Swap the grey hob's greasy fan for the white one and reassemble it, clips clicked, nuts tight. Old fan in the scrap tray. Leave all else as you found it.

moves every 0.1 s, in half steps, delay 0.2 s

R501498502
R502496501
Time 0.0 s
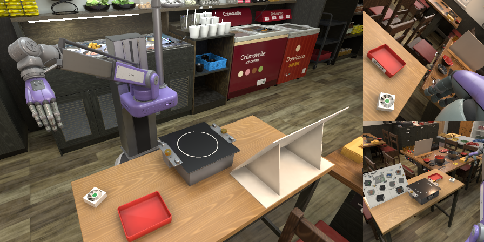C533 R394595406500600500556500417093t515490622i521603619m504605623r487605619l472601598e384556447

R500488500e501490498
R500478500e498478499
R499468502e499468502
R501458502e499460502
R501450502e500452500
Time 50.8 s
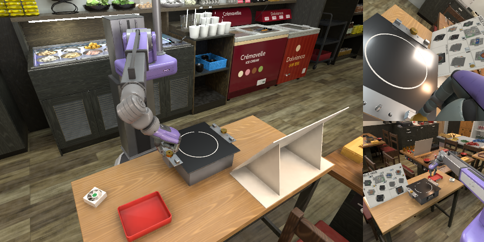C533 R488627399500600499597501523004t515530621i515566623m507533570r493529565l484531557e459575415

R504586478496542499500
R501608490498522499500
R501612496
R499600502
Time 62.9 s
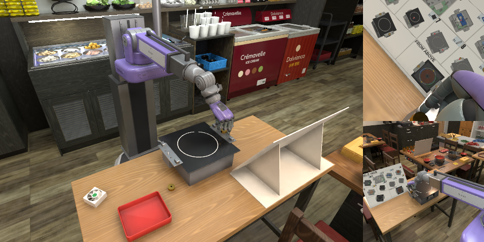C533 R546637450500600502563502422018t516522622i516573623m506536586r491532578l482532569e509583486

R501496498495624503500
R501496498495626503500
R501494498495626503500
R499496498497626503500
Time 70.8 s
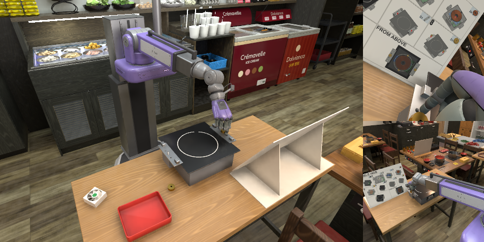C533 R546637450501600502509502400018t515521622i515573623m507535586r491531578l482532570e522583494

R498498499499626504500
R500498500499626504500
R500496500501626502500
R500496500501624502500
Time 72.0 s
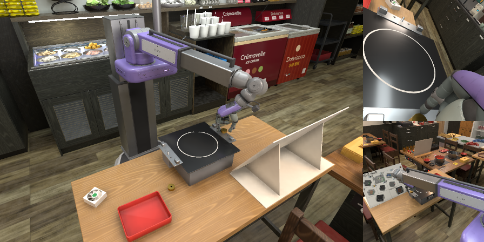C533 R546636449500600500400500507018t515521622i515573623m506536587r491531578l482532570e555584468

R498498501500498500500t499505500i500492499
R496498501500496500500
Rt500504500i501495499
R498498499500496500500t500504500i500503500
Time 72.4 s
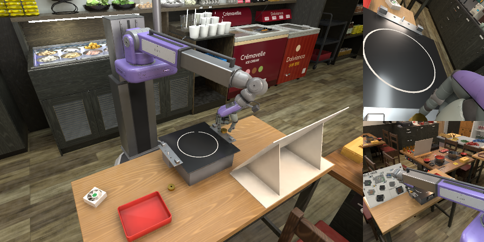C533 R546636449500600500400500507012t515525622i515568623m506536587r491531578l482532570e556584468

Rt500504500
R498498501500496500500t501500500i500504501
R498498501500496500500t501505499i501497500m500500499r500500498l501500500
R498498501500490500500t501510497i501490499m500498496r500499496l501499496
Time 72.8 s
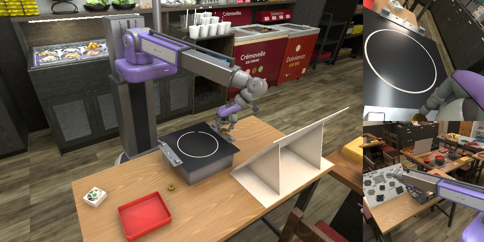C533 R546636449500600500400500504010t515528622i515569623m506536587r491531578l482532570e556584469

R498498499500476500500t501513496i501487498m500498496l502499496
R496498501500458500500t501509497i501492498m500498496r500499496l502499496
R496498501501428498500t501512497i502489498m500498496r500499496l502500496
R496498501501402498500i502489498m500498496r500499496l501499496
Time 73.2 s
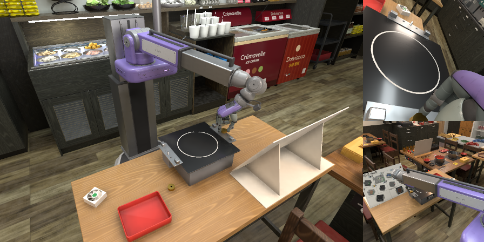C533 R546636449500600500400500493006t516530622i515567623m506534583r491531575l483531566e555584471

R496496501498388499500t501514496i502488498m500499496r500499496l501499496
R496498501498384499500m500499496r500499496l500499496
R496498501498384499500m500499496r500499496
R496498499498384499500m500499496r500499496l500500498
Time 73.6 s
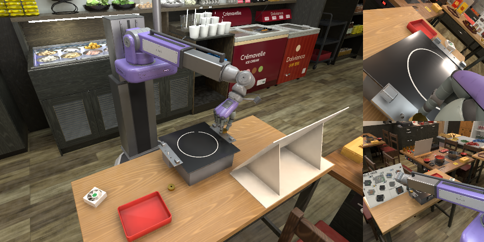C533 R546636449500600501424500435005t515530622i516566623m507533578r492529571l484530561e548583484

R498498499499384498500m500499496r500500496l501501498
R498498501499382498500m500500496r500500496
R496498501499384498500
R496498499499384498500m500501498r500500496
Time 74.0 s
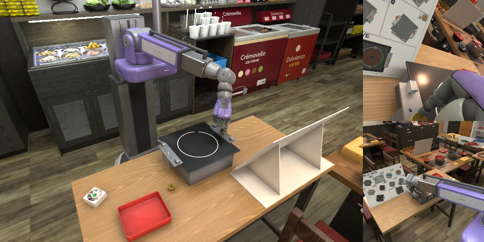C533 R546636449499600501491501400004t515530622i516566623m507532574r492529567l484530558e530583494

R496498499501384496500
R496498499501384496500
R498498499501384496500
R498498499501382496500i501486497m500500499l500500501
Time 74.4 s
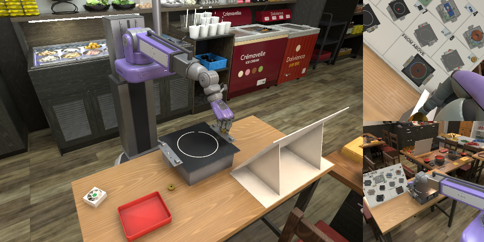C533 R546636450498600500570501429004t516531622i516567623m507533571r492529565l484531556e509583486

R499498498503382497500
R499498498503384497500
R500498500502382499500
R500498500502382499500
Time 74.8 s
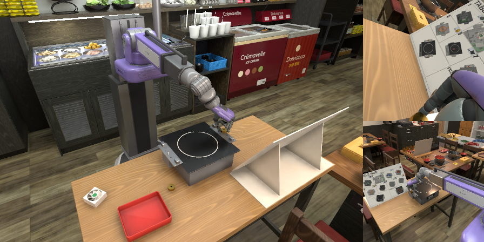C533 R546636449499600499599501489004t516531622i515567623m507533570r492529564l483531556e505583473

R500498500502384499500
R498498499504384501500
R498498499504384501500
R500498500504386501500
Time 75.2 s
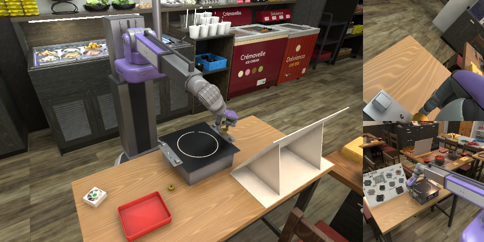C533 R546636449500600498573501569004t516530622i515567623m507533570r492529564l483531556e515583450

R500498500502402501500
R499498502501422502500
R498498501501456502500
hold
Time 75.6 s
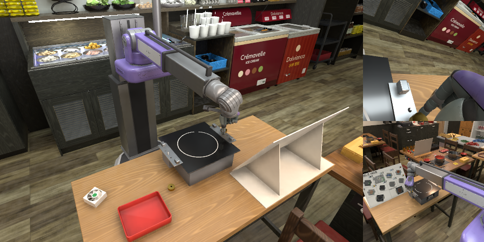C533 R546636449501600499515501599004t516530622i515567623m507533570r492529564l483531556e531584442

R498498501
hold
Rt500513496i502488498
R498498501500502500500t500506498i501494499r500500499
R498496501500508500500t500499500i499500500r500500501l501500500
R498496501500526500500i500501500r499500500l500500499
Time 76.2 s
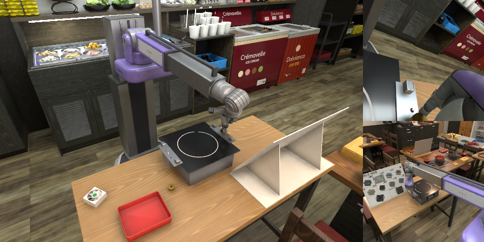C533 R546636449500600500507500600005t516530622i515567623m507533570r492529564l483531556e533584442

R498498501500550500500r500500499l499500500
R498498501500580500500t501500500i500501500r500500499l500500501
R498498501501604498500t501499500i500502500l500500501
R498498501499618498500t501494500i500505500m500500502r500500501l501500502
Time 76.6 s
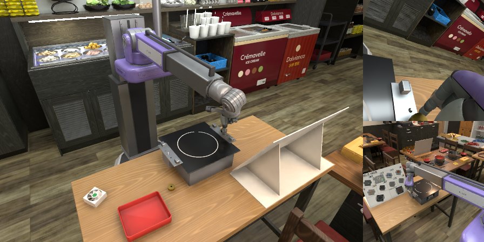C533 R546636449499600500530500595007t515528622i515568623m507533570r492528565l482531556e526584443

R498498501499624498500t500492500i500505500m500501508r500500505l500501505
R498496501498626499500t499494500m500501506r499502509l500500506
R498496501499626498500t499498500i500501500m500502510l500501510
R497496503499626498500m500502506r500501505l500500505
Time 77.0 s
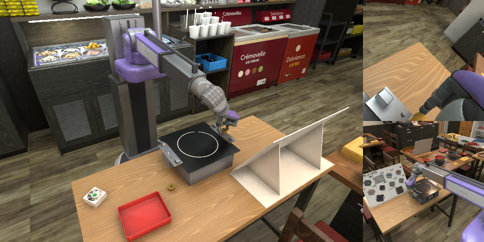C533 R546637449499600500583501556014t516523622i515572623m507533573r492528567l483531558e513583452

R497496503499626498500m500503505r500501503l499501504
R498496501496622499500m500501503r500501503l500501502
R499496502496618499500m499501503r500501503l500501505
R499496502496614501500m499501504
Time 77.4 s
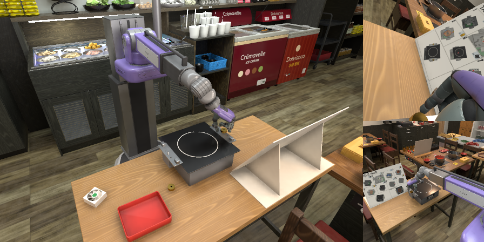C533 R546636449499600502597501476018t515521622i515573623m507535582r492530575l482531566e505583473

R501496502496614501500m500501502
R500498500496614501500m500500502
R501498498496618501500
R501498498498624501500
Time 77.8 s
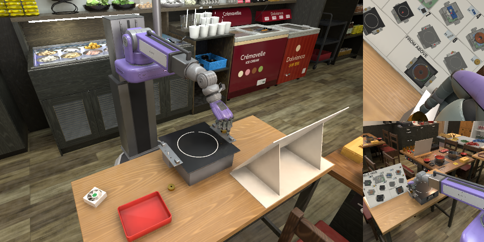C533 R546636450500600501545501410019t515521622i515573623m506537586r492531578l482532570e515583492

R501496498498626501500
R500496500498626501500
R500496500499626504500
R500496500501626504500
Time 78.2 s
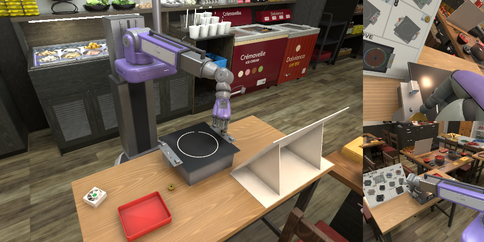C533 R546637449501600501476501403018t515521622i515573623m506536587r492531578l482532570e530583494

R498496499501626502500
R498496499501618502500
R498496499501602502500
R498496499501578502500
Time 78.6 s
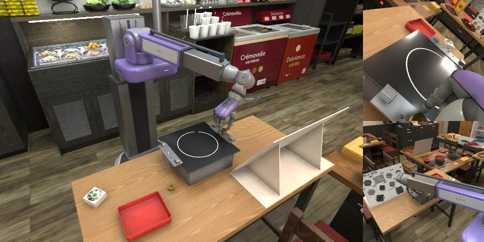C533 R546636449501600500412501453018t515521622i515573623m506536587r492531578l482532570e549583482

R498498499502546501500
R498498499502518501500
R498498501
hold
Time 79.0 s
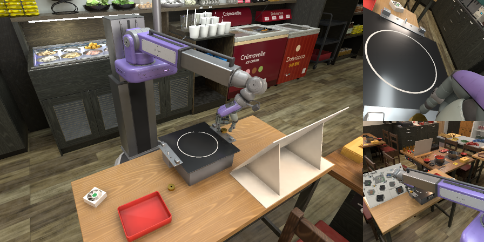C533 R546636449500600499400500506018t515521622i515573623m506536587r492531578l482532570e555583469

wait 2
R498498499500498500500t500503500i500493500
Rt500505500i500491499
R498498501500496500500t500505500i500492499
Rt500505500i500499500
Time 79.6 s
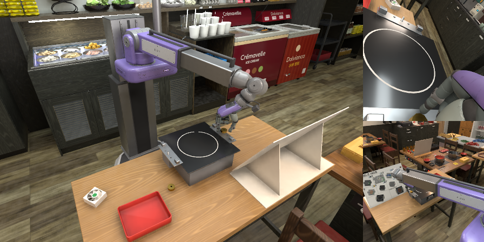C533 R546636449500600500400500507017t515522622i515572623m506536587r492531578l482532570e556584468

R498498501500496500500t500504500i500502500
Rt500505500
R498498499500496500500t500503499i500496500m500500499r500500499
R498498501500492500500t500508497i501490499m500499497r500499496l501500498
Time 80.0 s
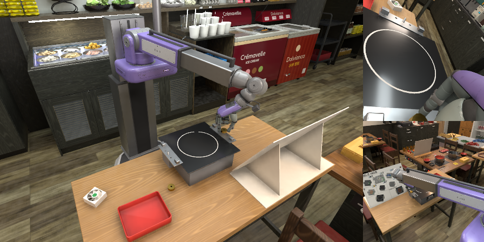C533 R546636449500600500400500505010t515527622i515568623m506536587r492531578l482532570e556584469

R496498501500478500500t500506498i501492499m500498496l501499496
R496498501501460498500t500506498m500498496r500499496
R498496501501430498500t500507498m500498496r500499496l501499496
R498496501500404500500m501498496r500499496l501499496
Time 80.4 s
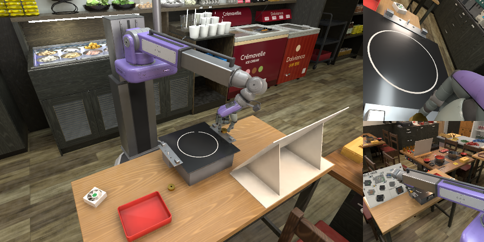C533 R546636449499600500400499498007t516529622i515566623m506535584r492531576l483532568e555584471

R498498501498388499500t500509498i501493499m501499496r500499496
R498498501498384499500t500510497i501491498m500499496r500499496l501500497
R498496501499382498500t500511497i501490498m500499496r500499496l501500497
R498496501499384498500t501512496i502488498m500499496r500499496l501500497
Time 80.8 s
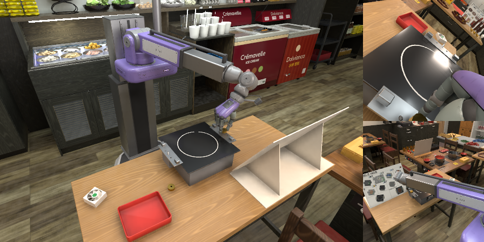C533 R546636449500600501423500437006t515528622i515566623m507533579r492529571l483530563e544583487

R498498501499384498500t501513496i502487497m500499496r500499496
R498498501499382498500t501514496i502486497m500500496r500500496l500500498
R496498501499384498500t501513496m500500497
R496498501499384498500m500500497r500500497l500501499
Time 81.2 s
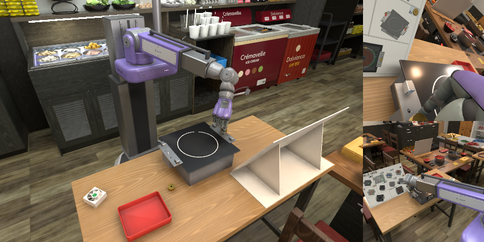C533 R546636449499600501480501402005t515529622i515566623m507532575r492528568l484530559e530583494

R496498499499384498500
R496498499501384496500
R498496499501384496500m500501499r500501498
R498498499501384496500
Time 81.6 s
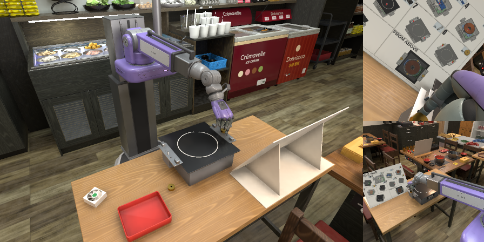C533 R546636450498600500555501416004t516530622i515567623m507532571r492528565l483531557e512583490

R498498499501384496500
R498496499502382499500
R498496499502382499500
R498498499504384499500
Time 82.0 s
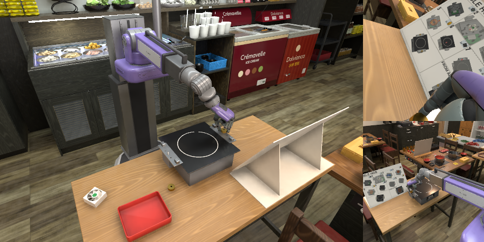C533 R546636449499600499597501477005t516530622i515567623m507533570r492529564l483531557e505583474

R498498499504384499500
R498498499504382501500
R498498499502382501500
R498496499502386501500
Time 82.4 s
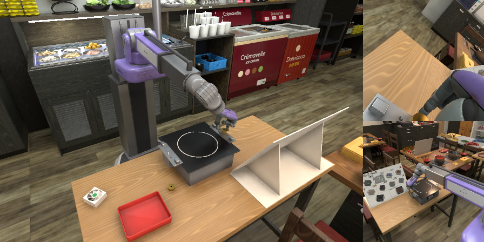C533 R546636449500600499585501552005t516530622i515567623m507533570r492529564l483531557e511583454

R498496499502400501500
R500498500503420503500
R498498501501452502500
hold
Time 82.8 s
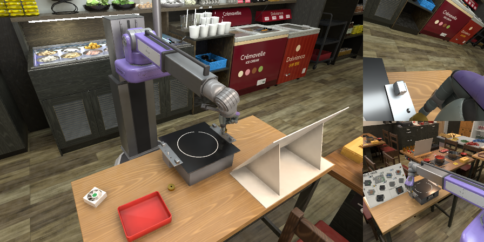C533 R546636449501600499528501596005t516530622i515567623m507533570r492529564l483531557e527583443

R498496501
hold
hold
hold
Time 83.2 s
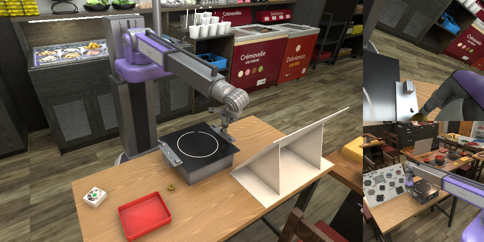C533 R546636449500600500507500600005t516530622i515566623m507533570r492529564l483531557e533584442

R498496501500506500500t500509497i502489498
R498496501500514500500t500503499i501496499
R498496501500536500500t500499500i500501500r501500500
R498498501500560500500r500500501
R496498501500590500500t501500500i500501500r499500500
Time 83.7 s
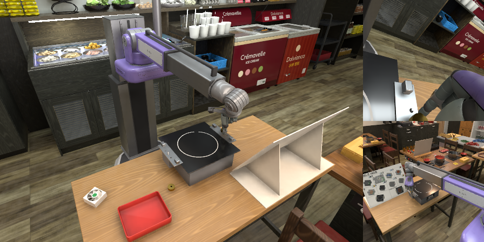C533 R546636449500600500513500599006t515529622i516567623m507533570r493529564l483531557e531583442

R498498501501610498500t501499500i500501500r499500500
R498498501499622498500t501497500i500503500r500500499
R498498501499624498500t500494500i499506500m500500504r500500503l500500503
R498496501499626498500m500501506r500499505l500500504
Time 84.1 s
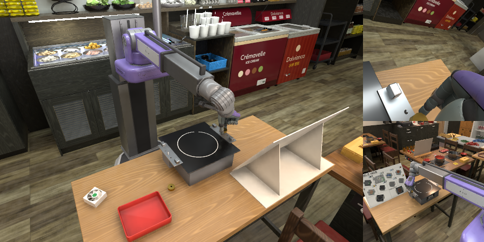C533 R546636449499600500560501580008t515527622i516569623m507533570r492529565l483531557e520583446

R498496501499626498500i500502500m499502511r499501509l500500509
R498498501498626499500m500501505l500500505
R498498501498624499500i500499500m500500507r499502505l500500506
R498496501496620499500m500501506r500501503l500500504
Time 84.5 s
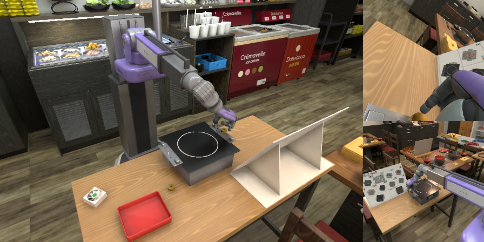C533 R546636449499600501600501509017t515522622i515574623m507534577r492529570l483531562e506583464

R499496502496616499500r500501503l500500504
R501496502496614499500r500501502l500501502
R501496502496614501500m500501502l500501502
R499496502496616501500m500501502
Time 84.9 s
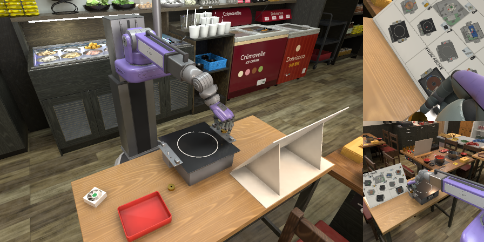C533 R546636449500600502569502428017t515522622i515573623m507535585r492531577l482531568e510583487

R500496500497622503500l500501502
R501498498497624503500
R501498498497626503500
R498496499497626503500
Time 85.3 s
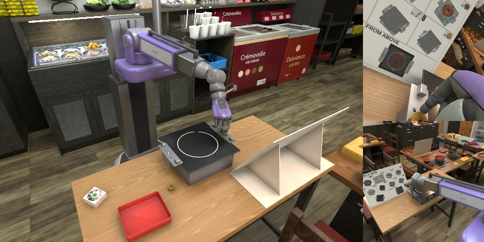C533 R546636450501600502509502400018t515522622i515573623m507536587r492531578l482532569e521583494

R498496499499626502500
R500496500499624502500
R498498499501626502500
R498498499501614502500
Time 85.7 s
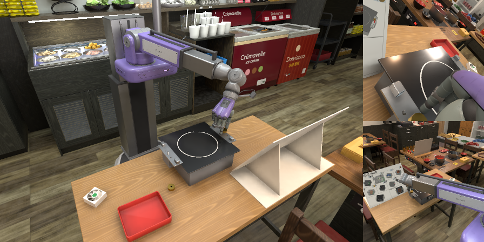C533 R546636450501600500432501427018t515522622i515573623m507536587r492532578l482532570e542583489

R498496499503596503500
R498496499503564503500
R498496499501532502500
hold
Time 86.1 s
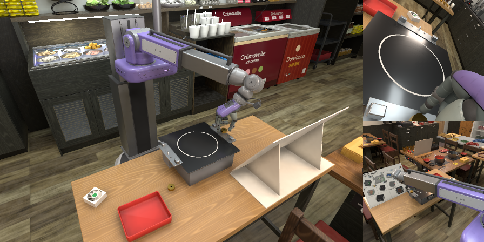C533 R546636449501600499400501493018t515522622i515573623m507536587r492532578l482532570e554583472

R498498501
hold
Rt500502500
R498498501501498498500t500505500i500497500
hold
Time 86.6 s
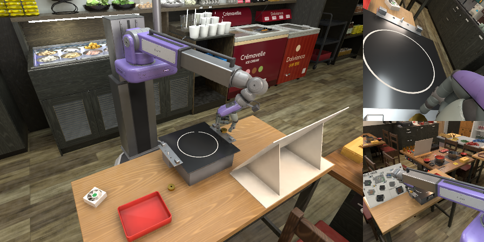C533 R546636449500600499400500507018t515522622i515573623m507536587r492532578l482532570e556583468

R498498501500496500500t500504500i500497500
R498498499500496500500t500504500i500496500
R498498499500496500500
R498498501500496500500t499504500i500496500
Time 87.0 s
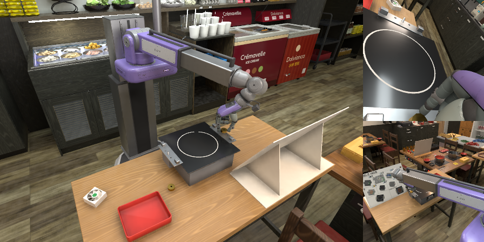C533 R546636449500600500400500505011t516527622i515570623m507536587r492532578l482532570e556583469

R498498501500496500500t500501500i500498500
R498498501500490500500t500506498i501493499m500500498r500499498l501500499
R496498501500478500500t501511496i502488498m500498496r500499496l501499497
R496498501500458500500t501513495i502486497m500498496l502499496
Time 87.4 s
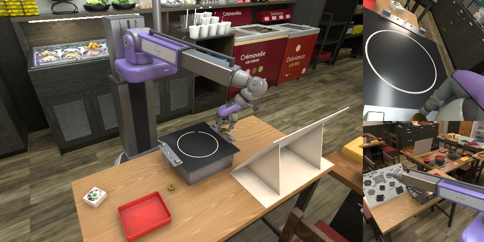C533 R546636449500600500400500502009t516528622i515568623m507536587r492531578l482532570e556583469

R496498501500428500500m500498496r500499496l502499496
R498498501501402498500t501513496i502487497m500498496r500499496l502500496
R498496501501388498500t501514496m500498496r500499496l501499496
R498496501498384499500m500499496r500499496l501499496
